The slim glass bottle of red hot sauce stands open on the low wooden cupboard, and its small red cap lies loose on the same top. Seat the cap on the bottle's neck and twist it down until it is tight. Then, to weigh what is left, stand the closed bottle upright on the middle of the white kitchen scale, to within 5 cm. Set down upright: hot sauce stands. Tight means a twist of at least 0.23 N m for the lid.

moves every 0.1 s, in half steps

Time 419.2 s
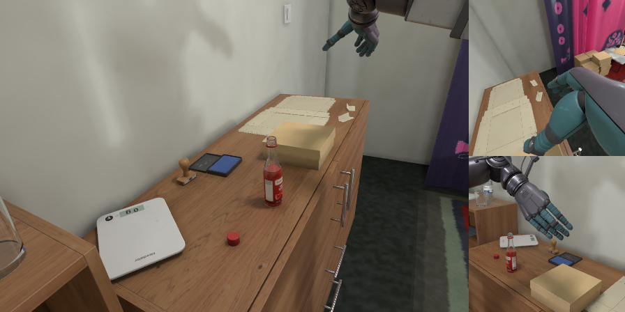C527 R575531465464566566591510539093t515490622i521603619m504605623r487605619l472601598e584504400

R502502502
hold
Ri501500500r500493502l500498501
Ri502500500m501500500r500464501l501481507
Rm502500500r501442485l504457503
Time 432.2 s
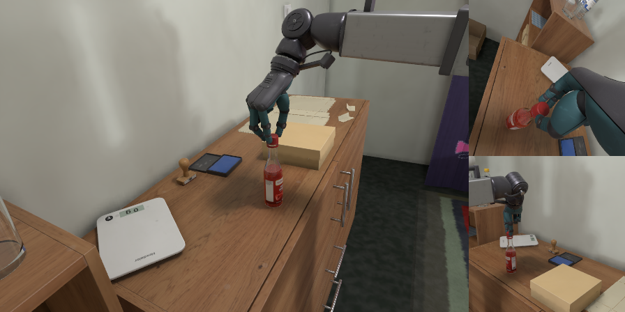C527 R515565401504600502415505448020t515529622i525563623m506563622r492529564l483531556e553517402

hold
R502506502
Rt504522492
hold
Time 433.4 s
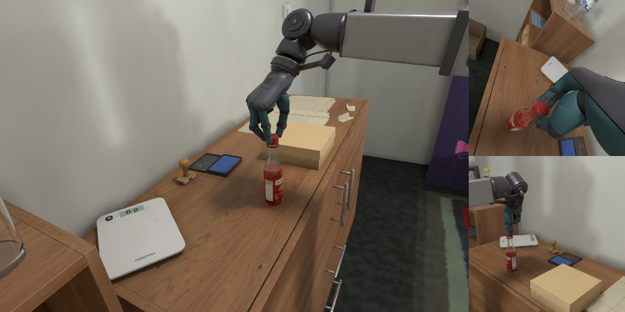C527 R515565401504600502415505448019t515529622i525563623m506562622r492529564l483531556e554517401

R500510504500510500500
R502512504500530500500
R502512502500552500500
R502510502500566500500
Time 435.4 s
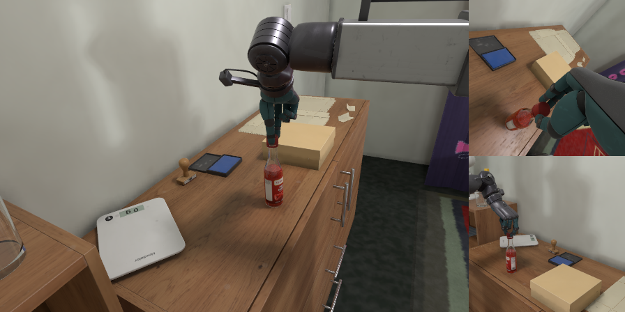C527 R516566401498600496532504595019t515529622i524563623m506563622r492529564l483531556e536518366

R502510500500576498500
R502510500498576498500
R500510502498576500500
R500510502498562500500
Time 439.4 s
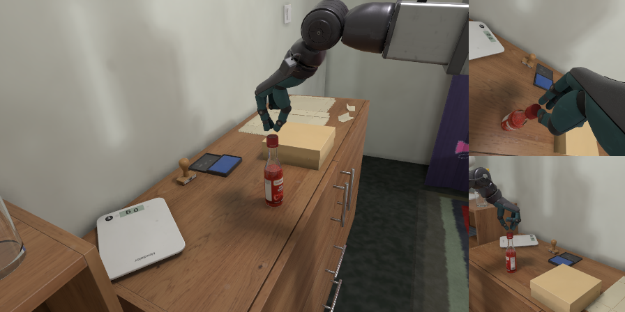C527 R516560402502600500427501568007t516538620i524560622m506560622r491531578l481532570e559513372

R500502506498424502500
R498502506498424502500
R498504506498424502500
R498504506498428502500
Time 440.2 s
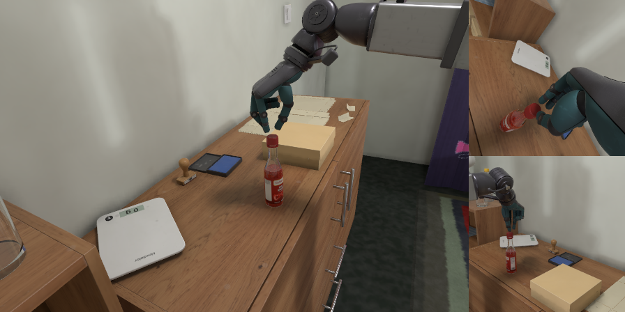C527 R515560403500600501400500493012t515534621i524561623m506561623r491531578l481532570e562514392

hold
R502502502498500500500
hold
hold
R502506498
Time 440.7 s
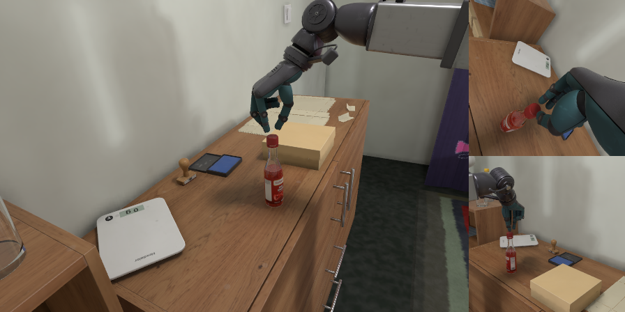C527 R516560403500600500400500493012t515534621i524561623m506561623r491531578l481532570e562514392

R504510494
R504512494
R502514500
R500514502
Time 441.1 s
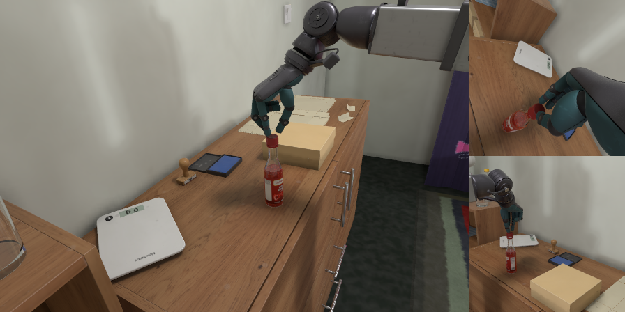C527 R516562401500600500400500493012t515534621i524561623m506561623r491531578l481532570e562515391

R500514502
R502514502500504500500
R504518502500510500500
R504518502500528500500m500503501
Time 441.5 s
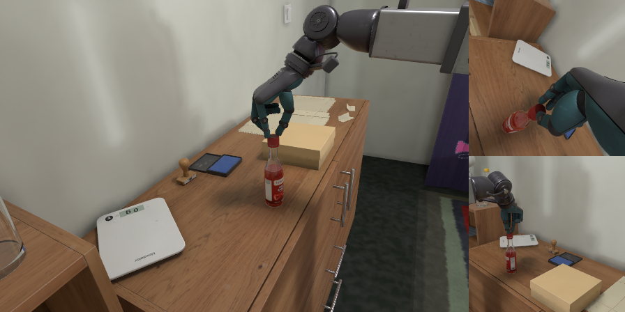C527 R516563401499600500400499497011t515534622i524561623m506559621r491531578l481532570e563516390

R504518502500548498500m501504502
R504518502498558498500
R502518502498558498500t501499501m501504503
R504518502500558498500m500505503
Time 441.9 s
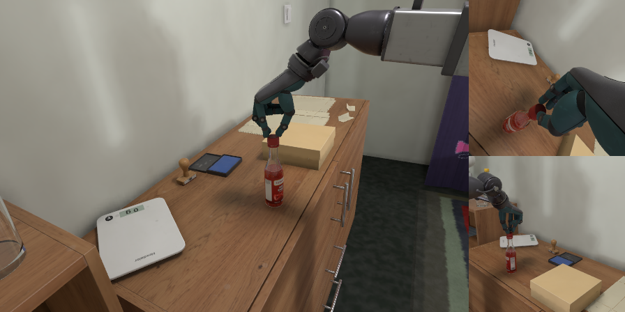C527 R516563401499600500406500533011t515534621i524561623m507559621r491531578l481532570e563517382

R504518500500560498500m500505504
R504518500500560498500
R502518500500560498500m500506504
R502518500500558498500t501499501
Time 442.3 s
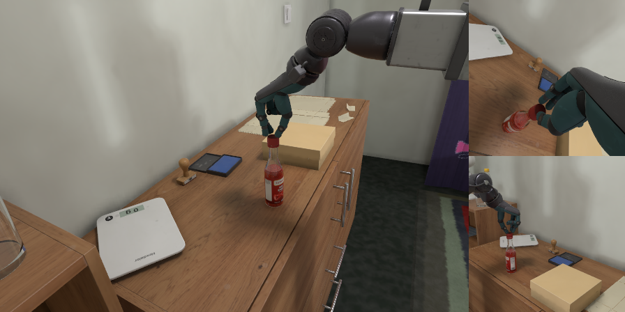C527 R516563401500600501428499569011t515534622i524561623m506559622r491531578l481532570e560517372

R504518500498560498500m500507504
R504518500498560498500m500507504
R502518500498560498500m500508504
R502520498498558498500
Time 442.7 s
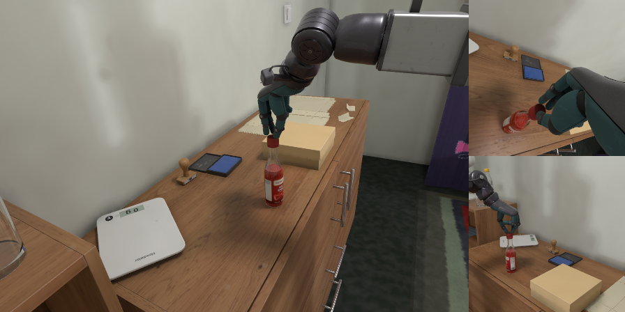C527 R516563401499600501457499590011t515535622i524561623m506559622r491531578l481532570e552517366

R502520500498560498500
R502518500498560500500t501498500m500509504
R502520500498558500500
R502522498498548498500m500509504
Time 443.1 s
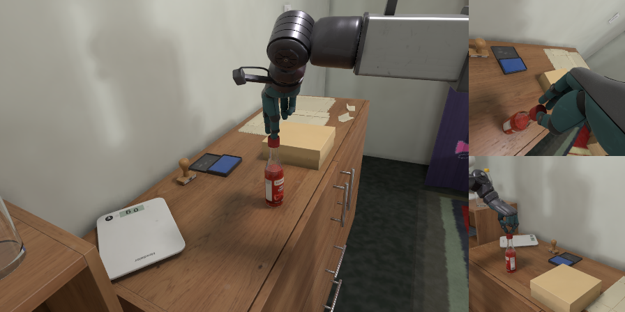C527 R516563401499600501503499600012t515534622i524561623m506560622r491531578l481532570e542517363

R502524500498538498500m500510504
R500526500496534498500
R500528500496534500500
R500528498496538500500m500511504
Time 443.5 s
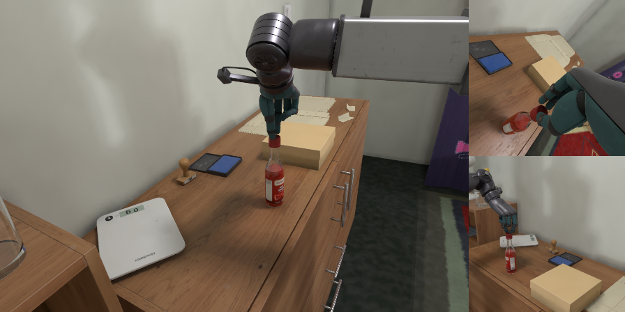C527 R516563401500600502529498596013t514533622i524561623m506560622r491531578l481532570e534517364

R502528498496540500500
R500528498496540500500m500511505
R500530500496540500500t503500500
R500534500496540500500m499512506
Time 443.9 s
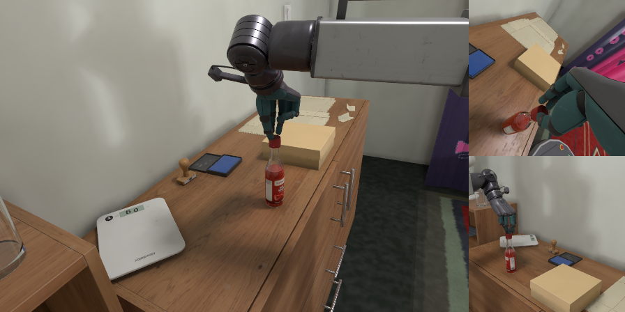C527 R516563401500600502554498584013t514533622i524561623m506560622r491531578l481532570e527517366

R500540500496540500500
R498542498496540500500t504501501
R498504502500500500500i500501500m500515506
R498504504500490500500
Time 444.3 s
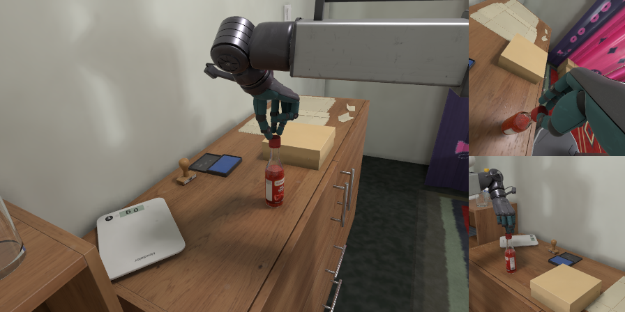C527 R516563401501600502568498573014t515533622i524561623m506563624r491531578l481532570e521516369

Rm500512504
Rt499500499m500505502
Rt498500499m500502501
Rm500498499
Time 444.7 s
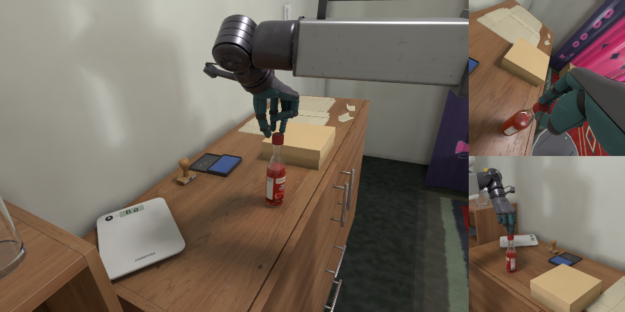C527 R516562401502600502567497574019t516533622i524562623m506573627r491531578l481532570e522516368

R502510502m500496499
R502506502m500495498
Rm500495499
R500504502m500496498
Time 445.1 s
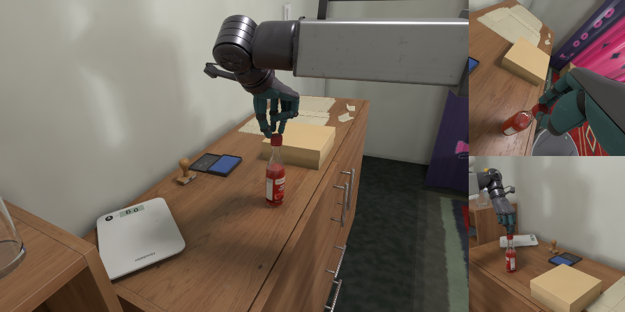C527 R516562401501600502567498574016t516533622i524562623m506567625r491531578l481532570e522516368

Rm500496499
R502502502t499499500i500499500m500497499
R502500502t499500500
R502498502
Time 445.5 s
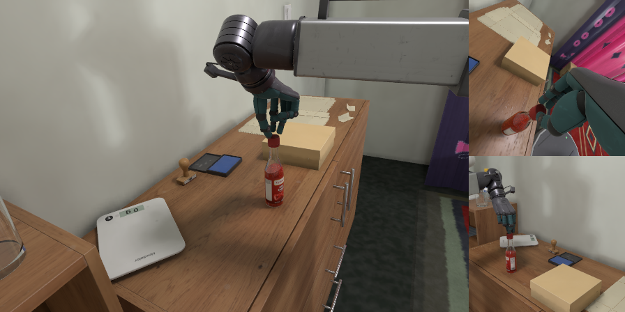C527 R516562401501600502567498574014t515533622i524561623m506562623r491531578l481532570e523516368

R502496502500498500500t500501500
R502492502500492500500
R502494502498474500500
R504496502498450500500
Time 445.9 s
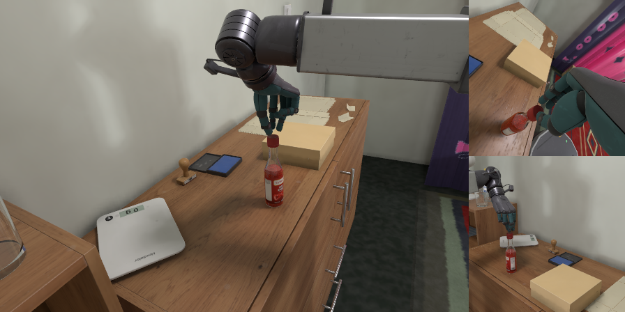C527 R516561401501600501561498579013t515534622i524561623m506562623r491531578l481532570e525514367

R504498502498430502500
R506498502498418502500
R506500502498414502500
R506500502498414502500
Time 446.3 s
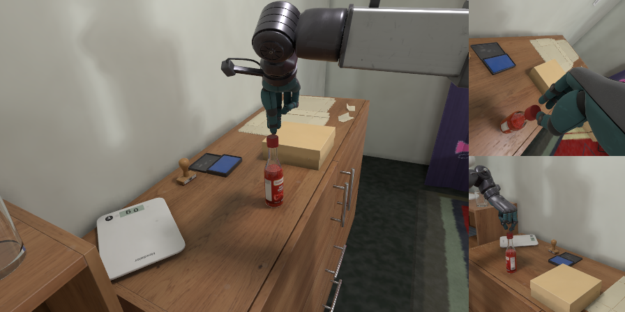C527 R516560401500600500510500599013t515534622i524561623m506562623r491531578l481532570e540513363

R504500502500422502500
R504498502500438502500
R502500502500460502500
hold
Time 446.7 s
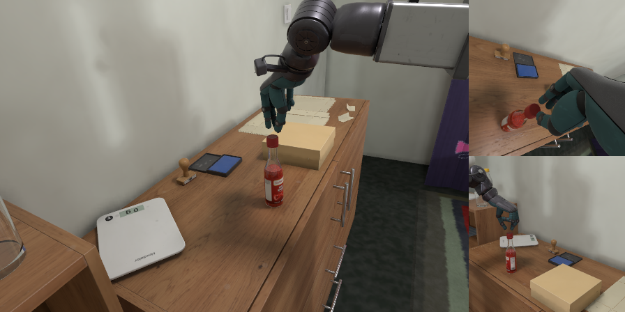C527 R517559401500600500468500595013t515534622i524561623m506562623r491531578l481532570e552513365

hold
hold
hold
hold
R502504502
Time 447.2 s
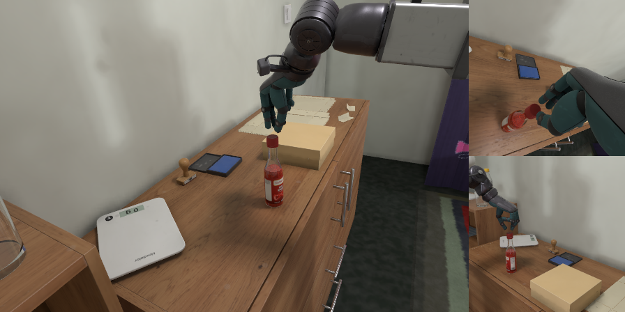C527 R517559401499600500465500594013t515534622i524561623m506562623r491531578l481532570e553513366

hold
hold
R502504504
R500510502
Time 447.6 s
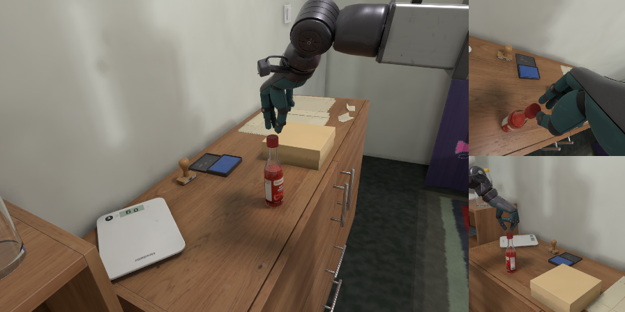C527 R517560401499600500465500594013t515534622i524561623m506562623r491531578l481532570e553513365

R496516502
R496518502
R500516502
R502514502
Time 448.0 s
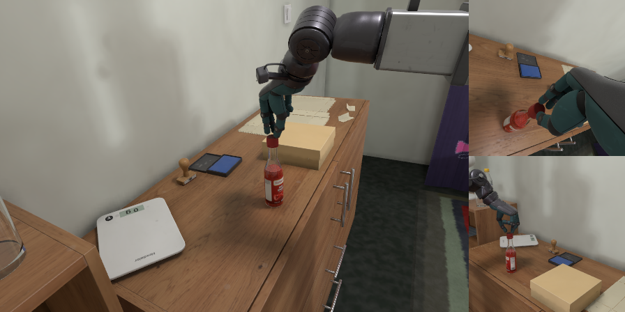C527 R516562401499600500465500594013t515534622i524561623m506562623r491531578l481532570e552516365

R502514502
R500516502498510500500
R500518502498520500500
R500520500498528500500
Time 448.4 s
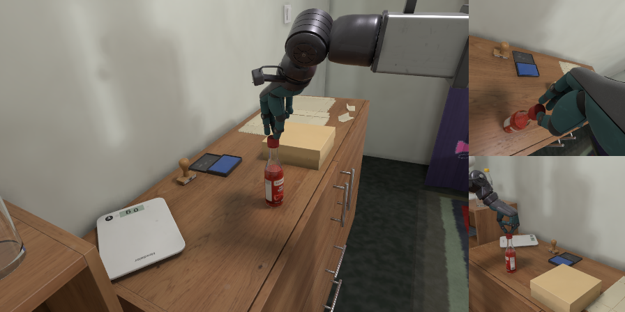C527 R516563401499600500473500596012t514533622i524561623m506558621r491531578l481532570e551517365

R502524500498532500500m501504502
R502526500498536498500m501505503
R502526502498538498500t502500501m500506503
R500526500498538498500t503499501m500507504
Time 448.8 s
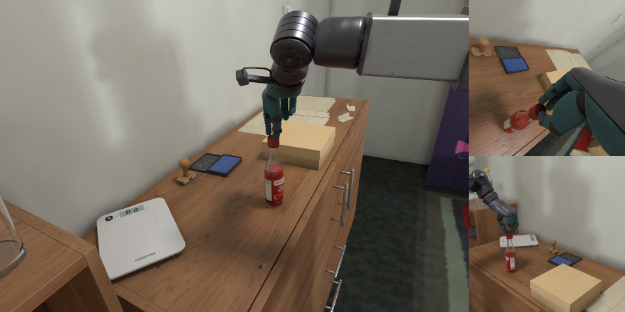C527 R516563401499600500498500600010t512535621i524561623m507558620r491531578l481532570e544517364

R500528500498540500500m500508504
R500528500496540500500t506498502m500508505
R500528500496540500500t507498502
R500528498496540500500t508497502m500509506
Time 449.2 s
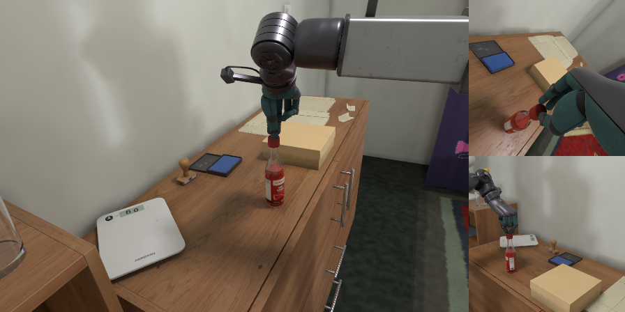C527 R516563401499600500526500597010t511535621i524561623m507558621r491531578l481532570e537517364

R500528498498540500500t509497502m500510506
R498528498498540500500t510497501
R498530498496538500500m499512506
R498530498496524500500t508498501
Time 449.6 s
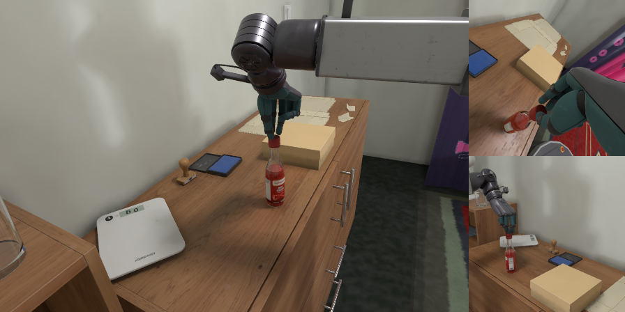C527 R516563401499600501550500587012t516533622i524561623m506558621r491531578l481532570e529517365

Rm499513506
Rm500514506
Rt505499501m500514506
R500530498498504500500t504499501m500515506
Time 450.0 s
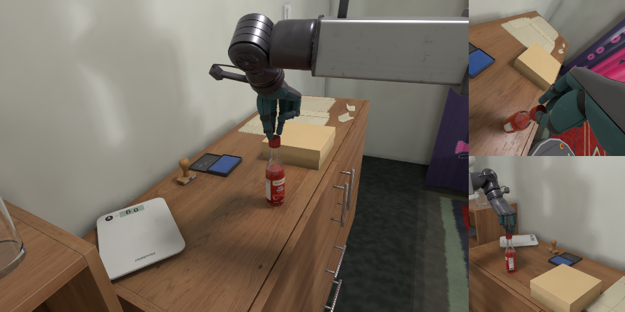C527 R516563401500600501551500586011t517534622i524561623m506558622r491531578l481532570e528516366

R500532498498516500500m500515506
R498536498496526502500t503498500m500516506
R498540498496532502500
R498542498496534502500t502498500m500516506
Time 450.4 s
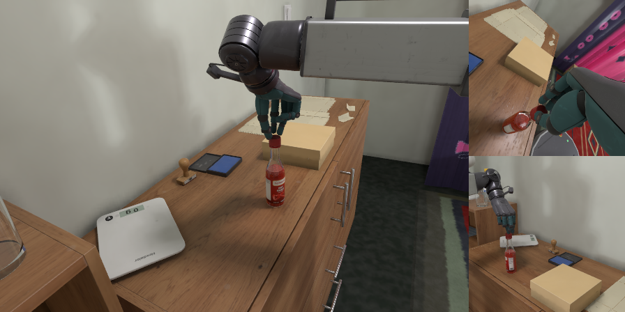C527 R516563401500600501564499577012t518533622i524561623m506558622r491531578l481532570e524517368

R496544498496536502500t500499500m500518506
R496544498496534502500
R496542498496520502500t500501500m501521508
R498540498t500501500
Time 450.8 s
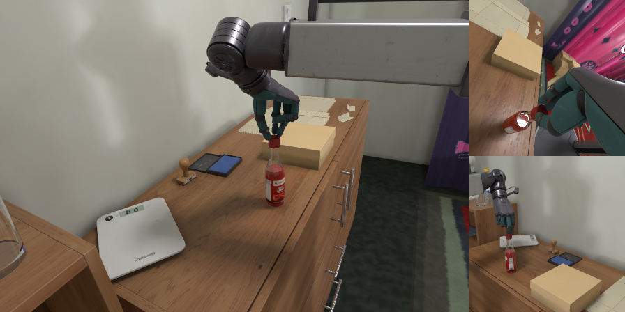C527 R516564401500600500578500562013t516532622i524561623m506558620r491531578l481532570e519517371

R498532498496496502500t500502500m501521508
R498526498498490502500
R498522498498484502500t500502500
R500516498498482504500t499501500
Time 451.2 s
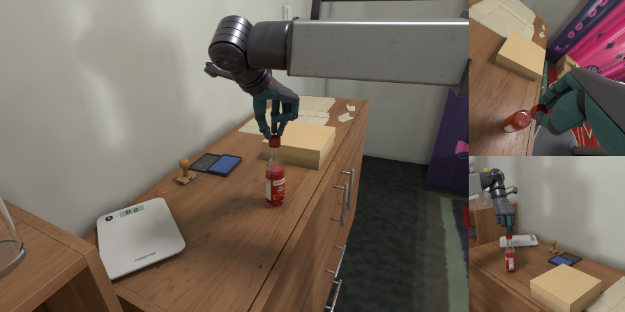C527 R516563401501600500573500568013t517534622i524561623m506562623r491531578l481532570e520516370

R502514500498482504500
R502512500498486502500
R500510502498492502500
R500508502498496504500m500509503
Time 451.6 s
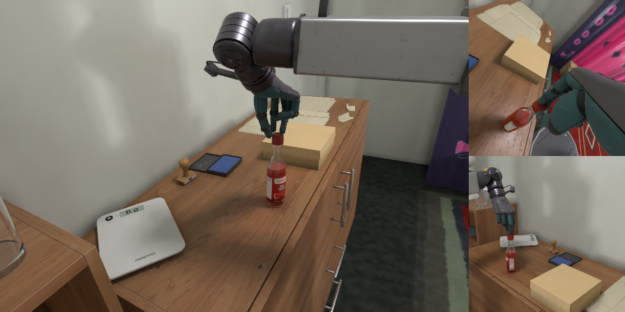C527 R516562401501600500568500574019t516534622i524561623m507574627r491531578l481532570e522515368

R502506502m500503501
R502502500t499500500m500497500
R502498502m500493499
R502492502m500491498
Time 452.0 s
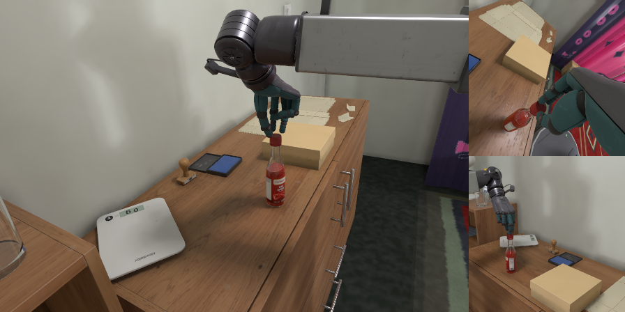C527 R516561400499600499567501574018t515534622i524561623m506572627r491531578l481532570e523514368

R502492502m500490497
R502498502500500500500m500492497
Rm500495497
Rm500497498
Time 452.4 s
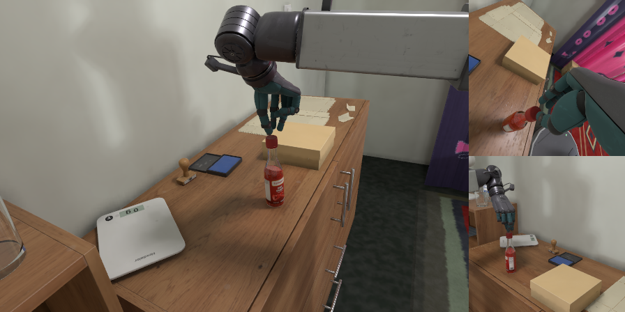C527 R516560400499600499567501574013t515534622i524561623m506562623r491531578l481532570e524513368

hold
hold
hold
hold
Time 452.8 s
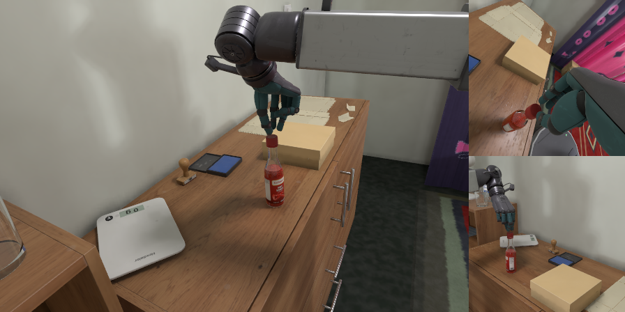C527 R516560400499600499567501574012t515534622i524561623m506561623r491531578l481532570e524513368

hold
hold
hold
hold
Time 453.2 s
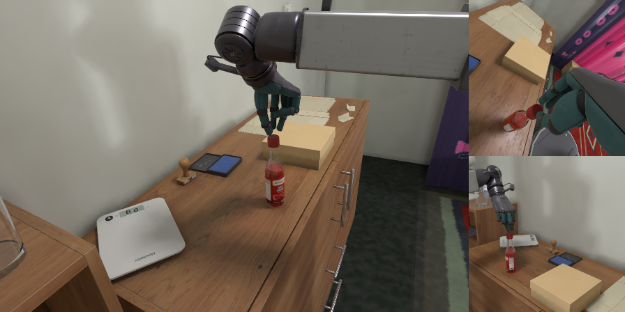C527 R516560400499600499567501574012t515534622i524561623m506561623r491531578l481532570e524513368

R506504498504500504500t500498500i500502500m500502500
R511508491509502509500t500494500i500505500m500505500
R521516482517504517500t500491500i500510501m500509500
R528526476528504524500t500489500i500513500m500511500
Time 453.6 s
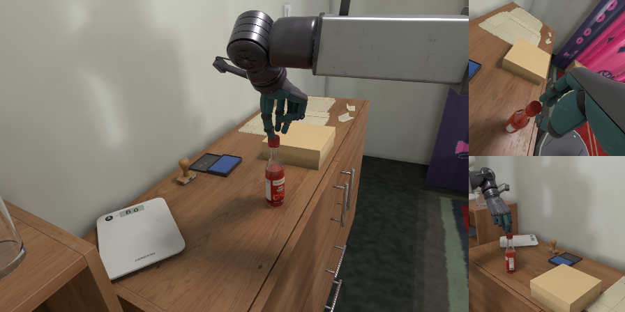C527 R518562398491599509568500573025t515528622i524568624m506568623r491531578l481532570e528515363

R536540471536504532500t500489500i500513500m500511500
R538552469539504537500t500488500i500510499m500511500
R536564473541502541500t500488500i500510500m500511500
R529570478541500543500t500488500i500510500m500511500
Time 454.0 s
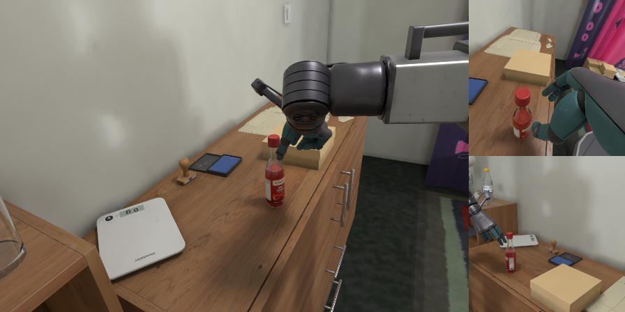C527 R524573393466586537570497571053t515514622i524582623m507581623r491531578l481532570e546529347

R515570489537496543500t500488500i500511500m500511500
R504564502533494540500t500488500i500511499m500511500
R489554515526492534500m500509500
R480544524518492529500
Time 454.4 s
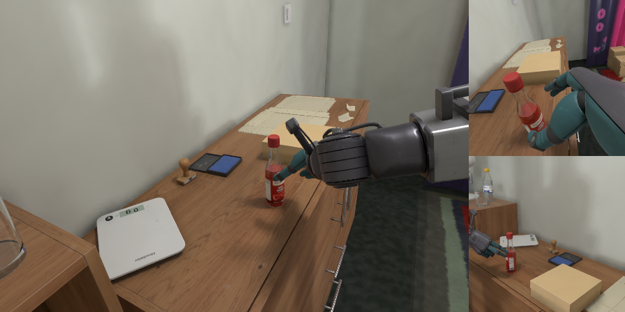C527 R523584394443564552567500574078t515501622i524594622m507594623r491531578l481532570e558549340

R482530523511494519500
R487518517507496510500
R495508508502498504500
R498504504
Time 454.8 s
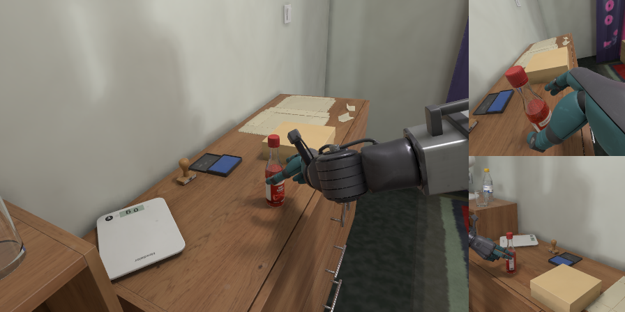C527 R520587396437557553565501576080t515500622i524594622m507595623r491531578l481532570e559555341

hold
hold
R499510508t500502500i500498501m500498500
R495518512t500505500i500496501m500495500
R487526519t501509500r500500499l501500500
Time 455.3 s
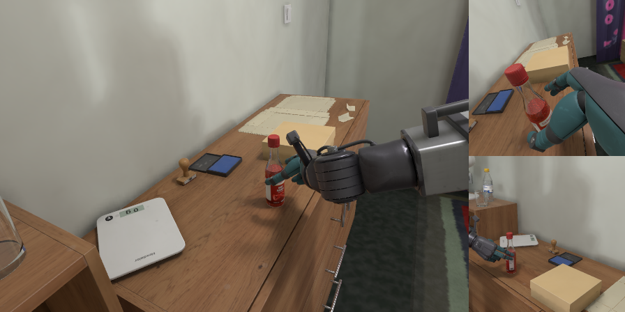C527 R520588397437557553565501576077t515502622i524593622m507594623r491531578l481532570e558557342

R484530523t500500499i500499500m500499500r500501500l501501501
R483526521t500501500i500497501m500498500
R489518515t500501500i500495500m500495500
Rm500495500r500499500
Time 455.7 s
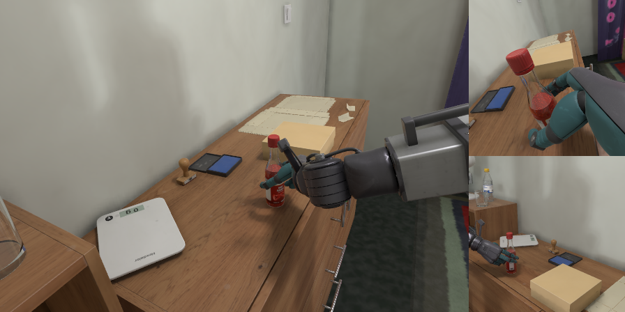C527 R516593401437557553565501576071t515505622i524590623m507591623r492532578l482532571e554561346

R500504504t500503500i500496500m500495500
Rt500503500
Ri500497500m500498500r500500499
Rt500499500
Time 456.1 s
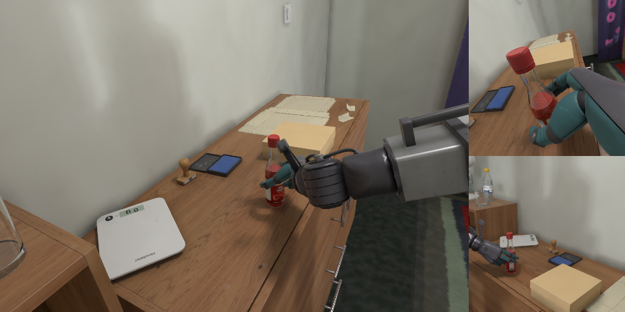C527 R516593401437557553565501576060t515509622i524584623m506585623r492531579l482533571e554561346

Rt500502500i500494500m500496500
Rt500505500i500492500m500492500
Rt500509500i500490500m500490500
Rt500511500i500489500m500489500
